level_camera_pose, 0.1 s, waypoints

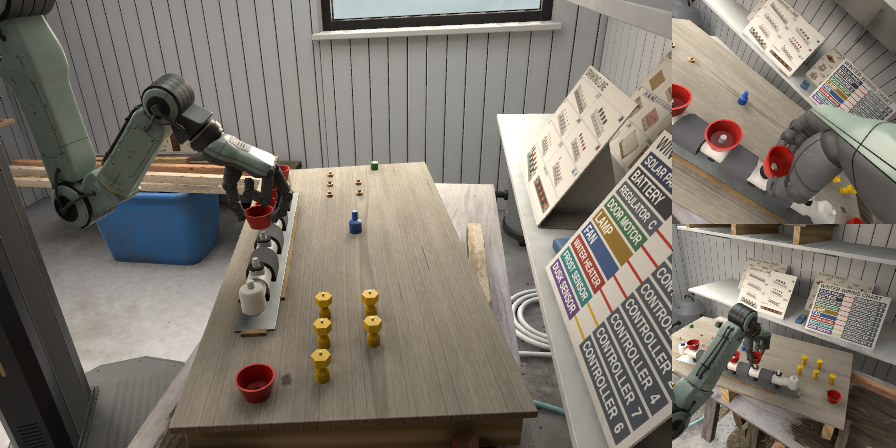R -173 406 901, 0 100 0, 100 0 0, 46, tips 20 20 149, 31 86 150, 8 85 150, -14 52 68. Base. Camera 1264, -3 44 90, 100 7 0
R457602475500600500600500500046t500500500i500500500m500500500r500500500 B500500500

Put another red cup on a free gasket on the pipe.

R457603475500600500600500500032t501511498i499495499m500494499
